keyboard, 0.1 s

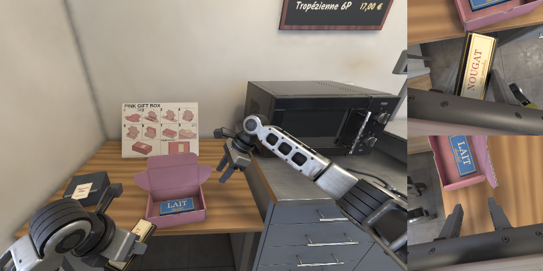R 62 378 452, -44 90 3, -10 -9 99, 44. L -179 419 240, 15 91 40, 94 0 -35, 56. Base. Camera 521, 0 45 89, 100 0 0

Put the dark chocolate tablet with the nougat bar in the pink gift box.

R> a9 r6 w11 k1 e2 j1 L> x3
